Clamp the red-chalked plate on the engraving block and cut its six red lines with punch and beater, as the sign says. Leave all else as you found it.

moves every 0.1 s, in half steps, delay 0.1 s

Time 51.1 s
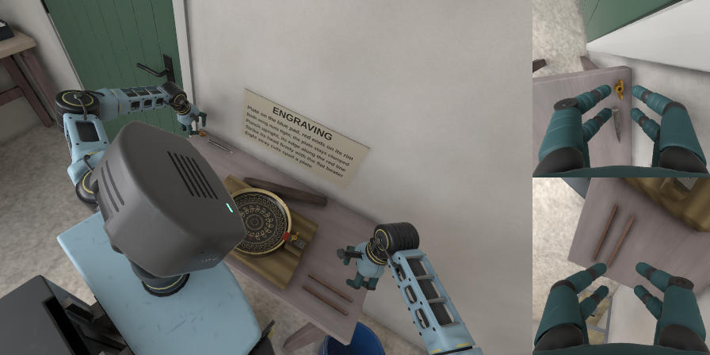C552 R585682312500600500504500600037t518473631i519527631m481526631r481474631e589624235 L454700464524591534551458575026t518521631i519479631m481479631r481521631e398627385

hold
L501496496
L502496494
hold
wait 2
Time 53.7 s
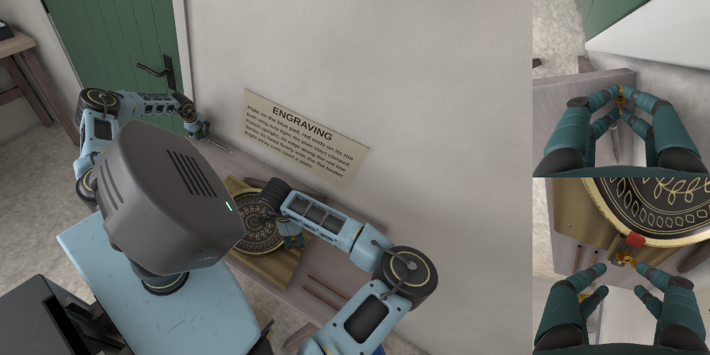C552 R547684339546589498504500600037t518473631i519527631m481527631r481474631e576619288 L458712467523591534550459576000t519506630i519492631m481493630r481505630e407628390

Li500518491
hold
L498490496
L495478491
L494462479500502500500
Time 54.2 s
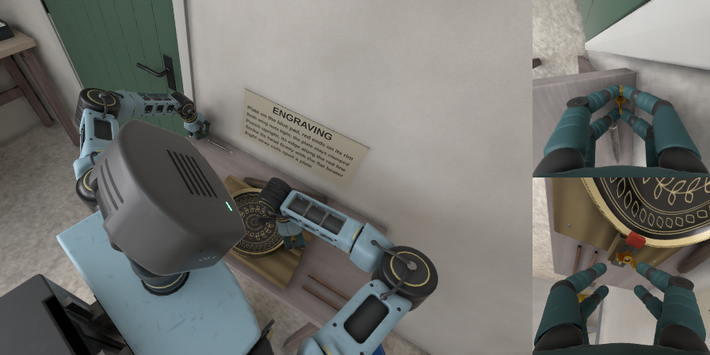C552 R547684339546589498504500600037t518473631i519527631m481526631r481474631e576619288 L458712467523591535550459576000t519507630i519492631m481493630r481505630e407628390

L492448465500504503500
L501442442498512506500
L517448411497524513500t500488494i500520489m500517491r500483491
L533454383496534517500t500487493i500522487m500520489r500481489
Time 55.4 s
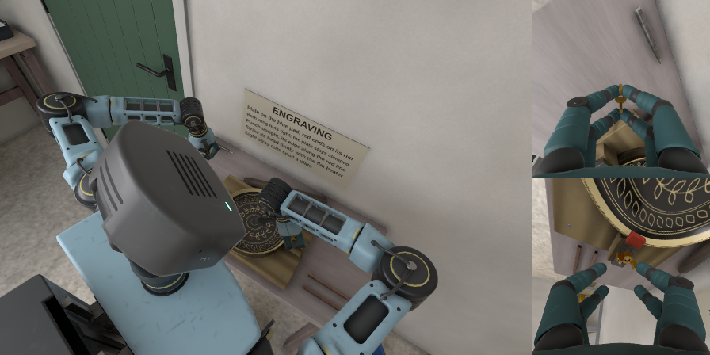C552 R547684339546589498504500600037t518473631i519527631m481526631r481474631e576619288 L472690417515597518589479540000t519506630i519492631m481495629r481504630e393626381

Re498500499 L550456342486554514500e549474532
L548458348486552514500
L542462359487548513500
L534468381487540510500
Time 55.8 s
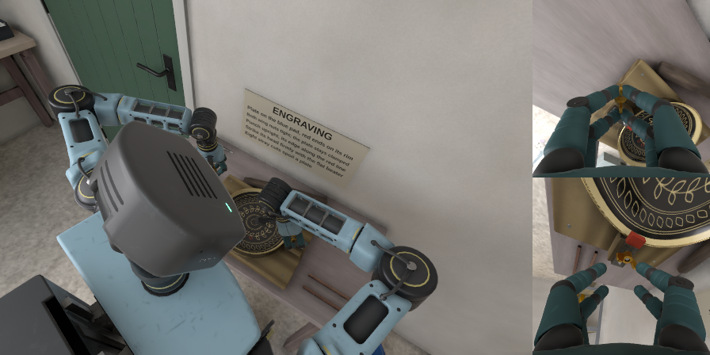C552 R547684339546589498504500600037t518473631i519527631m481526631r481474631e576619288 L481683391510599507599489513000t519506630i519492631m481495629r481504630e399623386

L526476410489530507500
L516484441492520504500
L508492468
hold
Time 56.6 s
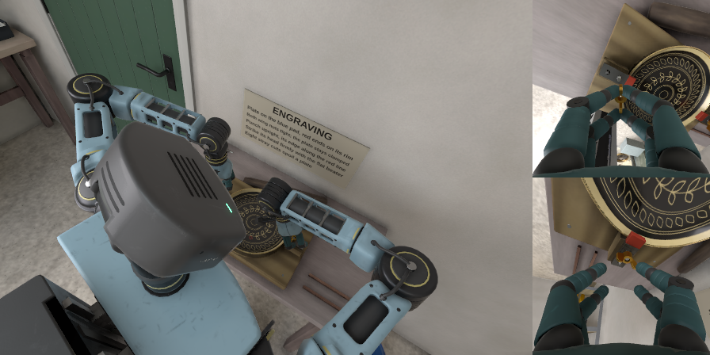C552 R547684339546589498504500600037t518473631i519527631m481526631r481474631e576619288 L486678374506600499600494493000t519507630i519492631m481494629r481504630e409618390

hold
Li501518491
Li501518491
Li501518490
Li501518490
L500500497i501518490
L500510500t499491496i501518490m500514492
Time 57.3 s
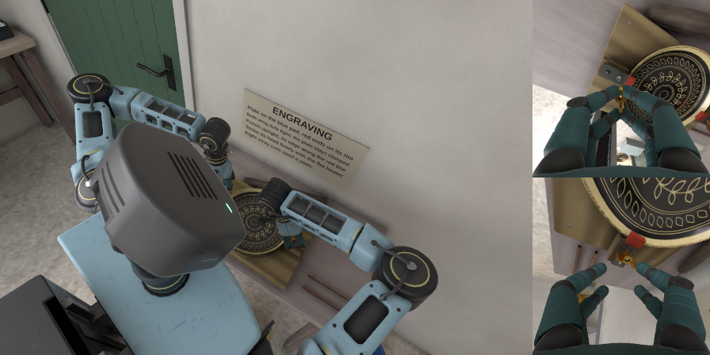C552 R547684339546589498504500600037t518473631i519527631m481526631r481474631e576619288 L486678374506600499600494493000t519507630i519492631m481494630r481504629e409618390

L501524506i501518490
L501534508i501518490
L502538510i501518491
L501532506i502518491
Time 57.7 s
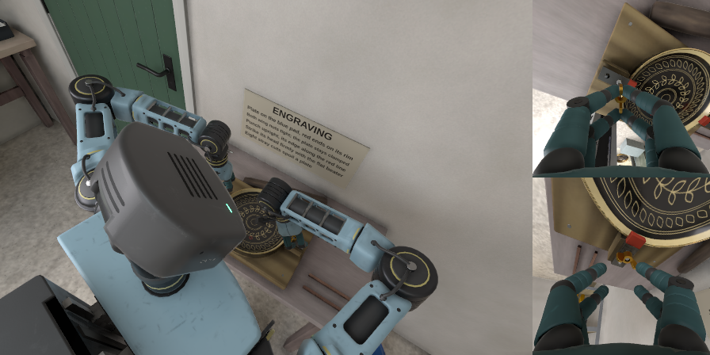C552 R547684339546589498504500600037t518473631i519527631m481526631r481474631e576619288 L487683375506600499600494493000t519507630i519492631m481494629r481504629e409619391

L500526503i502518491
L500520500i502518490
L500516500i502518490
L500514497i502518490
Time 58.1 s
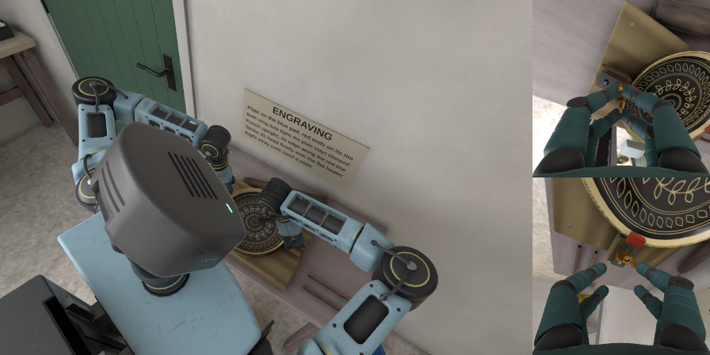C552 R547684339546589498504500600037t518473631i519527631m481526631r481474631e576619288 L487687376506600499600494493000t519507630i519492631m481494629r481504629e409620391

L500512497i502518491r501486492
L500508497i502518491r501485492
L500504497i502518491
Li502518490
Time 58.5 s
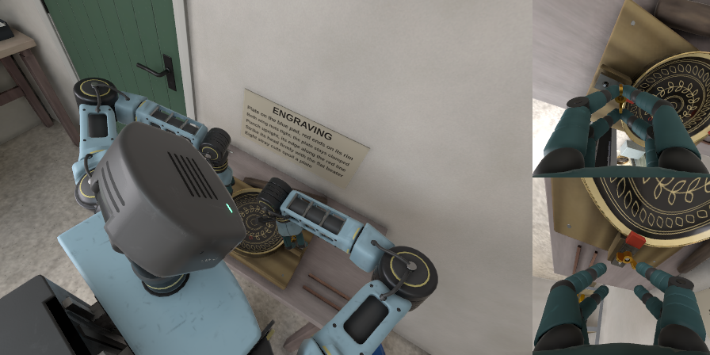C552 R547684339546589498504500600037t518473631i519527631m481526631r481474631e576619288 L487689376506600499600494493000t519507630i519492631m481494629r481504629e410621391

Li502518491r501485492
Li502518490r501486492
Li502518491r501485492
L500502497i502518491r501486492
L500506497i502518491r501485492
L500508497t499496499i501509496m500508497r500493497
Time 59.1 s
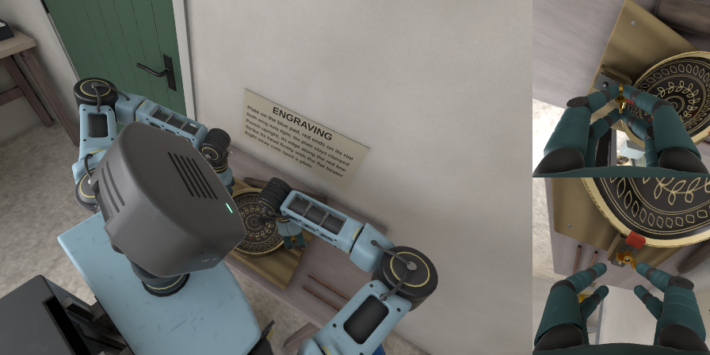C552 R547684339546589498504500600037t518473631i519527631m481527631r481474631e576619288 L487689376506600499600494493000t519507630i519492631m481494629r481503629e410621391

Lt501500500i500500499m500501500r500501500
Lt500502500i500498500m500498500r500502500
Lt500504500i500496500m500496500r500504500
Lm500496500r500503500
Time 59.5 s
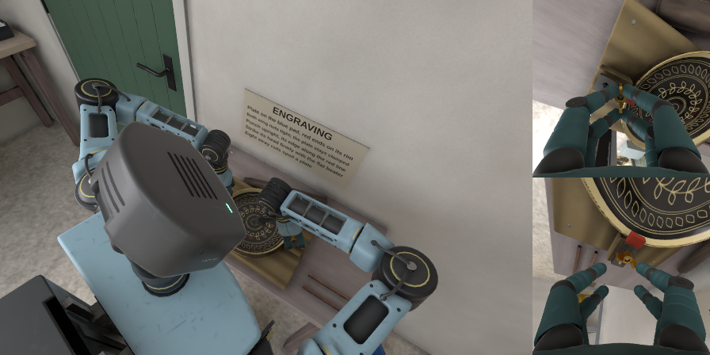C552 R547684339546589498504500600037t518473631i519527631m481526631r481474631e576619288 L487691376506600499600494493002t519508631i519490631m481493630r481505630e410622391

Lr500503500
Lm500499500
hold
L500492497t500511500i500489500m500489501r500513501
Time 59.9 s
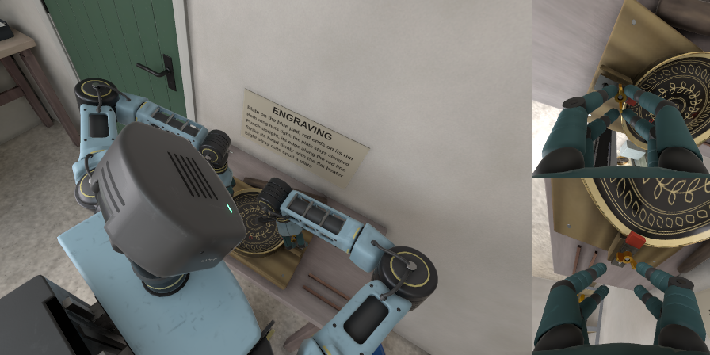C552 R547684339546589498504500600037t518473631i519527631m481526631r481474631e576619288 L487691376506600499600494493008t519511631i519488631m481490630r481509630e410622391

L500480497t500514500i500486500m500485501r500517501
L501470498500490503500t500513500m500486501
L502468501501476508500m500491500r500509500
L503474505502452517500m500495500r500505500e540476511
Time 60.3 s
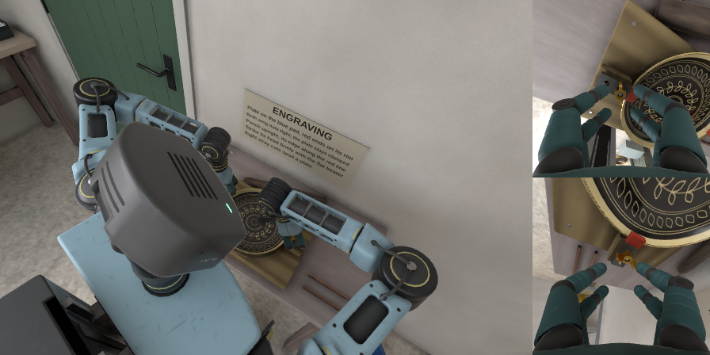C552 R547684339546589498504500600037t518473631i519527631m481526631r481474631e576619288 L487688376505600499600495495033t519525631i519475631m481477631r481523631e410621391

L507484508504426527500e560472518
L508490512509406533500e580468518
L510492513515394535500
L510494513522390536500
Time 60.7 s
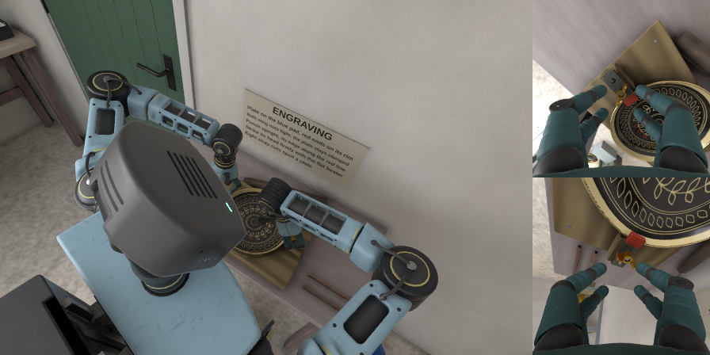C552 R547684339546589498504500600037t518473631i519527631m481526631r481474631e576619288 L487685378490600501593509537036t519526631i519474631m481474631r481526631e418617394

L508494512530390537500
L507496513535392536500
L507496513540396533500
L507496511541410528500e572488497
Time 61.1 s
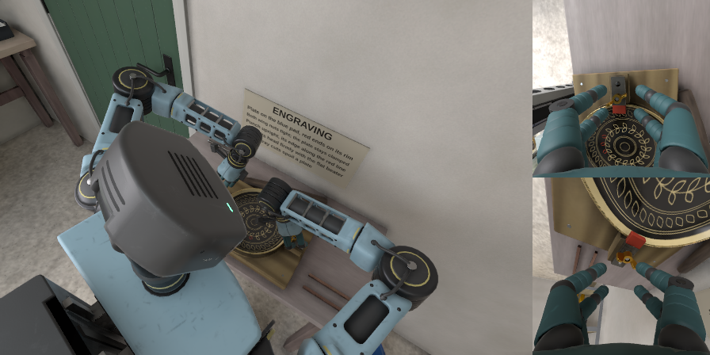C552 R547684339546589498504500600037t518473631i519527631m481526631r481474631e576619288 L488684381468595503550514586037t519526631i519474631m481474631r481527631e432614395

L507496508534432522500e559486494
L505496504524456514500
L502498501
L498498499506490502500
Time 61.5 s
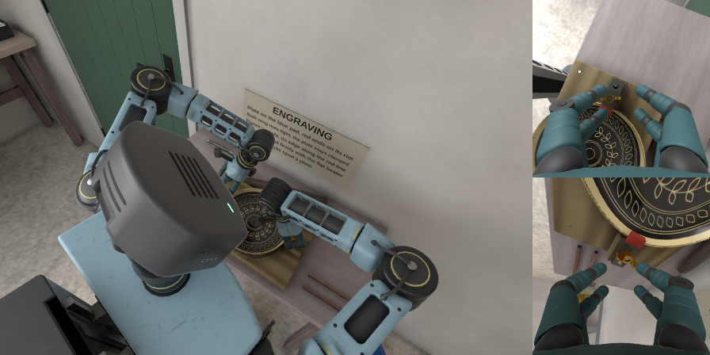C552 R547684339546589498504500600037t518473631i519527631m481526631r481474631e576619288 L489684382455589505513501599037t519526631i519474631m481474631r481527631e442612395

hold
hold
hold
hold
R500516497 L498516499
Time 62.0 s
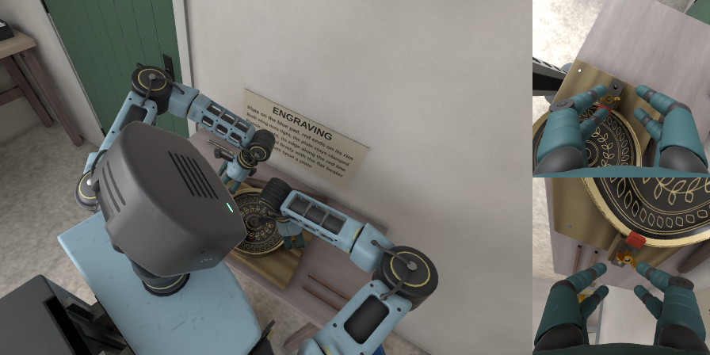C552 R547684339546589498504500600037t518473631i519527631m481526631r481474631e576619288 L489684383454589505510500599037t519526631i519474631m481474631r481527631e443611395

R503528497498498499500 L495530496
R520528498 L480528484499496502500
R541516494 L462516474500492500500
R550504473 L443504485500490500500
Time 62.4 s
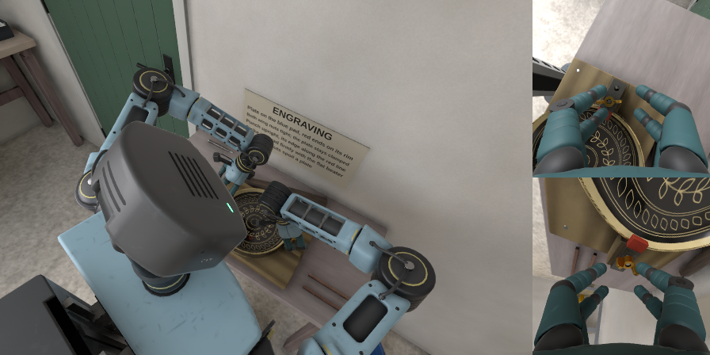C552 R549687339546589498504500600037t518473631i519527631m481527631r481474631e576620288 L487688382454589504509500600037t519526631i519474631m481474631r481527631e443613395

R540500450 L435500507500490500500
R507500437i500499500 L453500536500488500500m500499501
R471500441i500497500 L484500559500488500500
R441500471i500495500 L524500556500488500500
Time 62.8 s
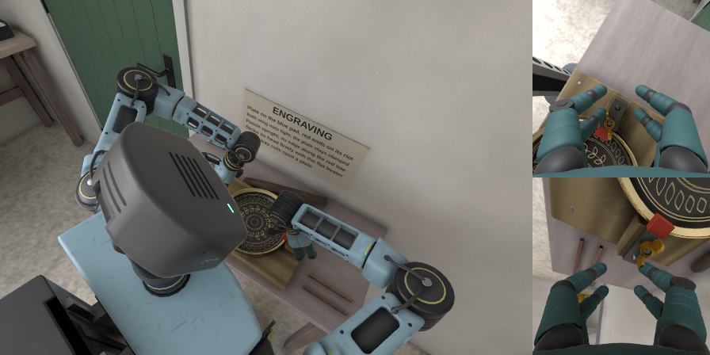C552 R554688331546589499503500600041t518473631i519531632m481526631r481474631e581620281 L479688383454589501503500600037t519526631i519474631m481471631r481527631e433614396

R432500504i500493499 L554500535500488500500m500504500
R449502541499500502500i500492499 L561500495502488501500m500506499
R479502565 L553500460502488501500m500508499
R522502562 L521502435500488500500
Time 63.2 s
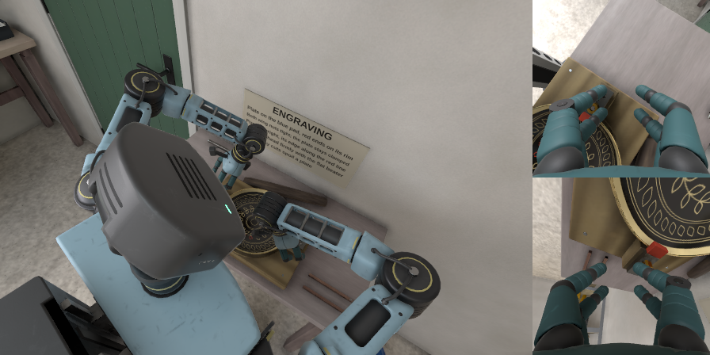C552 R545688333547588498504500600032t518473631i519522630m481526631r481474631e578620286 L485688388453588497496501600037t519526631i519474631m481474631r481527631e438615396

R553500540i500504501 L484500428501488498500e496492499
R565498499i500507501 L448500450501488498500m500497500e455496502
R559498462i500509502 L429498483500488500500m500494501e432498502
R529500436i500507501 L437498524499488502500m500492501
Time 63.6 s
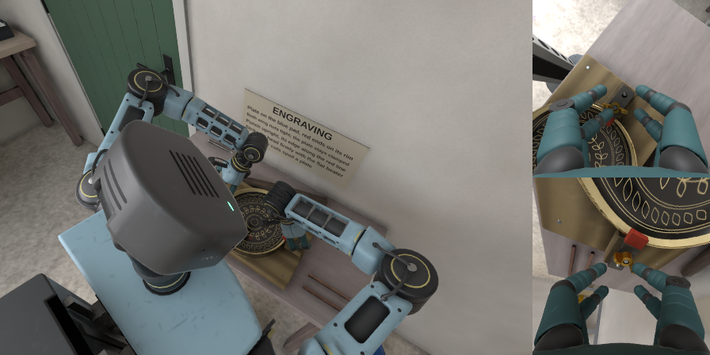C552 R552688339546589498504501600034t518473631i519524631m481526631r481474631e577620287 L483688379454589495489500599037t519526631i519474631m481480630r481527631e439614396

R490500430 L462500554499488502500m500494501
R455500451 L504500562500488500500
R434500483i500496500 L538502551500488500500
R438502522i500493499 L559500516502488501500m500504500
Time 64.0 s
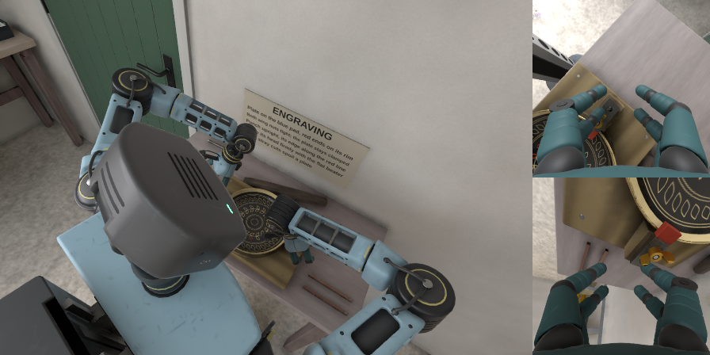C552 R551688329546589499504499600044t518473631i519534632m481526631r481474631e581620280 L478688386455589491482501598037t519526631i519474631m481467632r481527631e430615395

R456502552i500492499 L562500481502488501500m500507499
R499502566i500496499 L538502446503488500500m500506499
R537500556 L505500430501488498500m500502500
R561500521i500503501 L465498438501488498500m500499501
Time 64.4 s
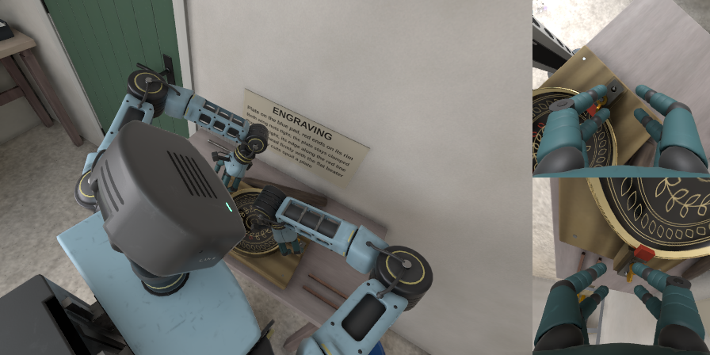C552 R546688337546589498504501600031t518473631i519521630m481526631r481474631e576621288 L486689384455588488476500597037t519526631i519474631m481477630r481527631e439615396

R565498483i500507502 L438498463500488500500m500496501
R544498448i500507502 L432498502499488502500m500493502
R514500429i500505501 L444500537499488502500m500494501
R473500437 L481500559499488502500
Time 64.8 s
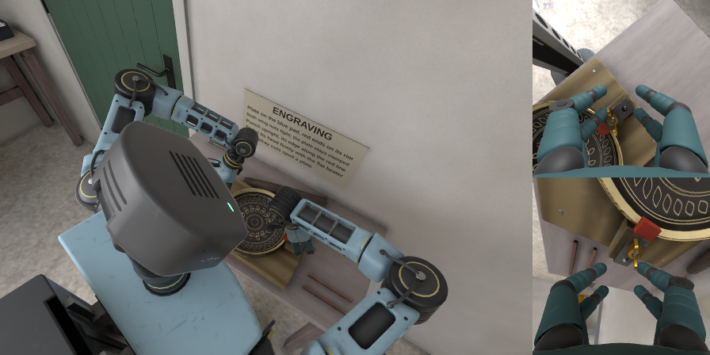C552 R555688335546589498503500600040t518473631i519529632m481526631r481474631e579620283 L478688379456589485469500595037t519526631i519474631m481472631r481527631e431616396

R443500462i500498500 L518500561500488500500e520496501
R435502504i500494500 L552500534500488500500m500504500
R441502538i500492499 L566500501503488500500m500506499
R475502560i500493499 L554502461503488500500m500507499
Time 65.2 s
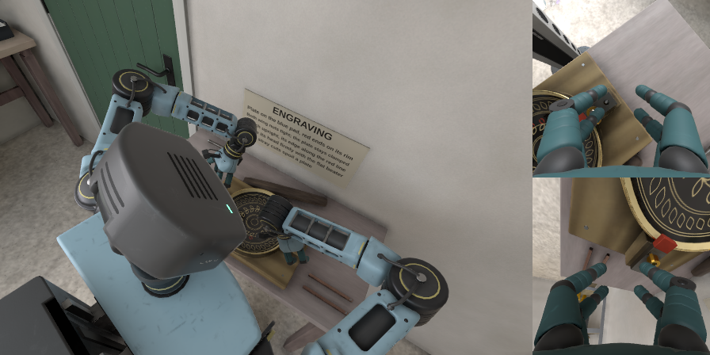C552 R547688330546589498504500600039t518473631i519529632m481526631r481474631e579620283 L481688387457588482462501593037t519526631i519474631m481470632r481527631e430616396

R514502565i500498499 L527502435500488500500m500503499
R550500540i500501500 L484500431500488500500
R566498504i500505501 L451498445500488500500m500497501
R559498465i500507502 L433498482500488500500m500494502
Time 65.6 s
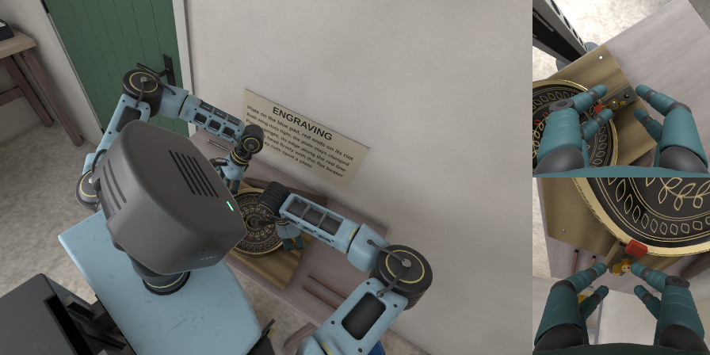C552 R549689339546589498504501600031t518473631i519521630m481526631r481474631e576621289 L484689379458589479456500590037t519526631i519474631m481480629r481527631e436615396

R534500435i500506501 L434498519500488500500m500494502
R493500433i500503501 L463500550500488500500m500496501
R457500445 L498500563500488500500
R437500483i500496500 L537500550500488500500m500503500
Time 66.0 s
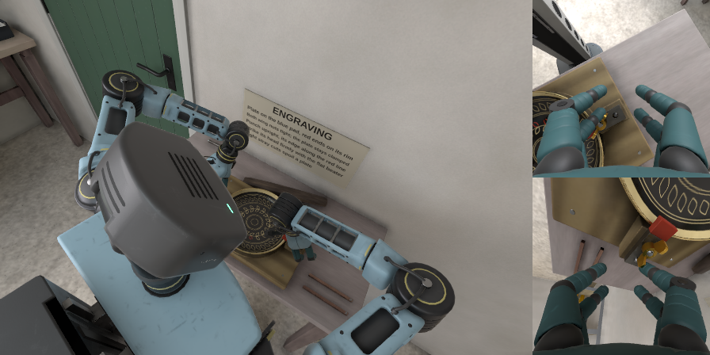C552 R553689331546589499503499600043t518473631i519532632m481526631r481474631e581620280 L475689381460589476450501586037t519526631i519474631m481468632r481527631e424617395

R435502517i500494499 L559500522502488501500m500506499
R461502551i500492499 L560502479502488501500m500507499
R494502565i500496499 L544502448502488501500m500504499e543490501
R504500539 L521500461
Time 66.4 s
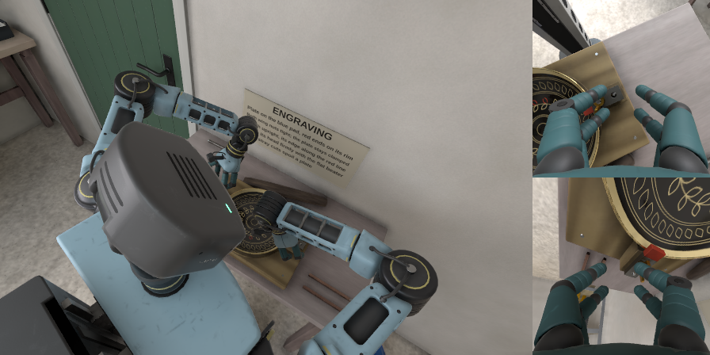C552 R545689334546589498504500600034t518473631i519523631m481526631r481474631e577621287 L483689384461588474444500583037t519526631i519474631m481476631r481527631e431617396

R497500503t500504500i500496500m500494500r500505500 L506498489t500495500i500505500m500504500r500495500
R492498488i500497501 Lm500503501
R495498491t500504500i500497501m500494500r500505500 Lt500495500i500505500
Rt500504500i500497501m500494500r500505500 L500498500t500495500i500505500m500504500r500496500
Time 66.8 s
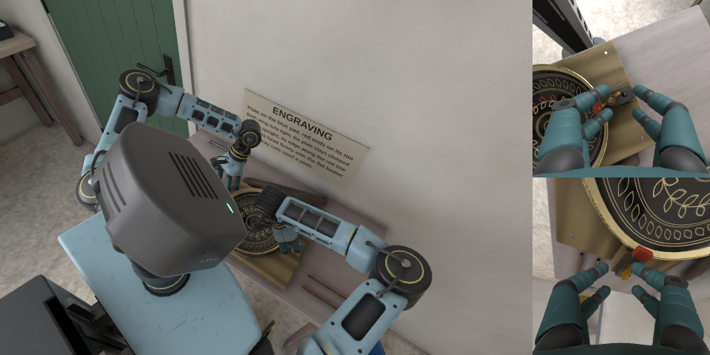C552 R545689336546589498504500600026t518477631i519519631m481522631r481477631e575621289 L485689382462588473442500581029t519522631i519477631m481481631r481523631e433616396

R500500500t500504500i500496500m500494500r500505500 Lt500495500i500505500m500504500r500496500
Rt500504500i500495500m500494500r500505500 Lt500495500i500505500m500504500r500496500
Rt500504500i500495500m500494500r500505500 Lt500495500i500505500m500504500r500496500
Rt500504500i500495500m500494500r500505500 Lt500495500i500505500m500504500r500496500
